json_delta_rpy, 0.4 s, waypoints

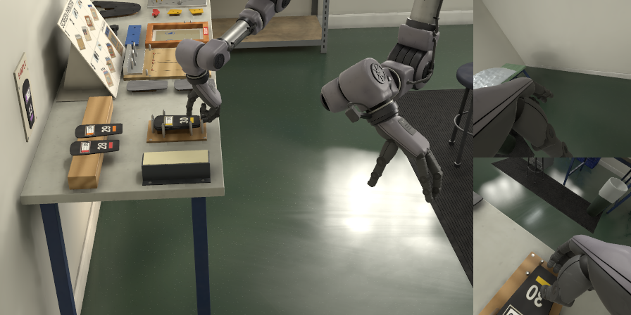R 190 -410 53, 20 -41 -89, -69 58 -43, 32, tips 15 23 124, 23 71 125, 5 69 125, -11 41 63, -27 38 57. L 463 378 258, 19 7 -98, 18 -98 -4, 96, tips 15 12 123, 26 -105 124, 5 -106 125, -16 -106 122, -40 -102 103. Base. Camera 1572 876 1040, -66 -54 -52, -63 78 -1

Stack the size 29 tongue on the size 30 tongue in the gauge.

{"right": {"position": {"x": -2.9, "y": 1.7, "z": 3.2}, "rotation": {"roll": -0.1, "pitch": -0.3, "yaw": -0.1}, "grip": 0.30, "thumb": {"thumb_x": -0.1, "thumb_y": 1.7, "thumb_z": 0.0}, "index": {"index_x": -0.2, "index_y": -1.8, "index_z": 0.0}, "middle": {"middle_x": 0.0, "middle_y": -0.2, "middle_z": 0.1}, "ring": {"ring_x": -0.1, "ring_y": -0.6, "ring_z": 2.8}, "little": {"little_x": -0.2, "little_y": -0.3, "little_z": 1.6}}, "left": {"position": {"x": -0.2, "y": 0.0, "z": -0.1}}, "base": {"forward": 0.1, "left": 0.0, "turn_left": 0.0}}
